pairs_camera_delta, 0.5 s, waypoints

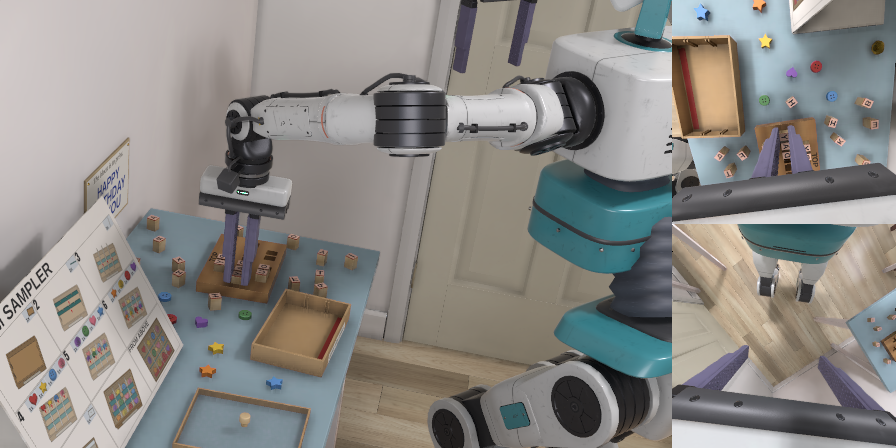R 276 -295 1804, -12 88 45, -80 18 -57, 128. L -152 77 1538, -13 88 46, -98 -18 6, 16. Base. Camera 817, 12 -88 -45

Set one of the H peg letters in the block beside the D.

R: position x=+0 y=+0 z=+0 | L: position x=+1 y=-2 z=-1 rotation rx=-0.4 ry=+0.2 rz=-0.7 grip=+15 | base forward=+0 left=+0 turn_left=+0.0
